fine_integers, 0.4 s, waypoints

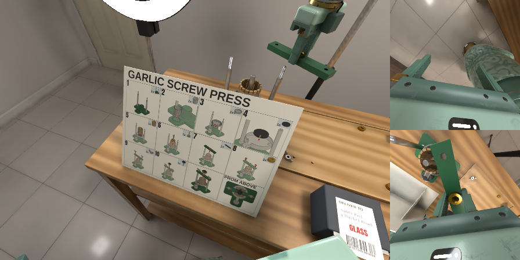R 542 -397 1060, 0 0 -100, 32 -95 0, 32. L 193 362 656, 0 0 -100, 0 -100 0, 110. Base. Camera 167 -18 1304, 61 -14 -78, -23 -97 0
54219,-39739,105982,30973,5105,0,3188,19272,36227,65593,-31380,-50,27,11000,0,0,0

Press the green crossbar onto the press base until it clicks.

59317,-34690,106178,29033,11865,45,29,19249,36252,65586,-31388,-49,19,11000,9,3,0
